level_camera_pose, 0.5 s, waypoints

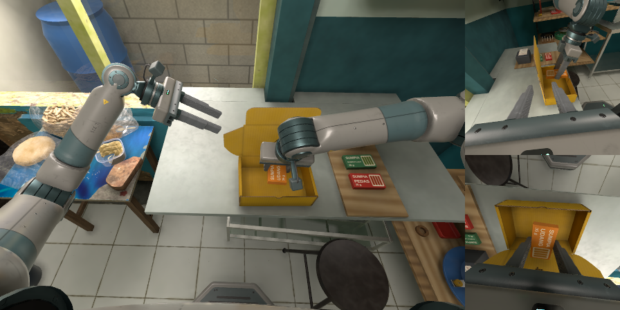R 141 575 378, 4 94 34, -100 0 9, 57. L -47 445 453, 85 53 1, 1 0 -100, 50. Base. Head 2 53. Camera 704, 0 80 60, 100 0 0
R535644345504594534400500509057 L488611363585553501501500400050 B500500500 E500500

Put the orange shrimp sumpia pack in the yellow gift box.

R527650346499594534400500499054 L488612363 E501499
